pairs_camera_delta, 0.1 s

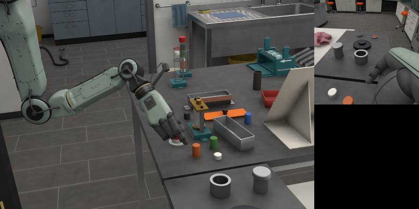R 78 92 1156, 61 71 35, 5 40 -91, 39, tips 20 16 149, 20 95 150, 8 53 90, -14 49 80. Base. Camera 647, -5 -91 -41

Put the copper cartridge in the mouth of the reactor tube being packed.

position x=+20 y=+8 z=+6 grip=-7 thumb thumb_x=+0 thumb_y=+5 thumb_z=+0 index index_x=+0 index_y=-5 index_z=+0 middle middle_x=+0 middle_y=+0 middle_z=-1 ring ring_x=+0 ring_y=+0 ring_z=+0
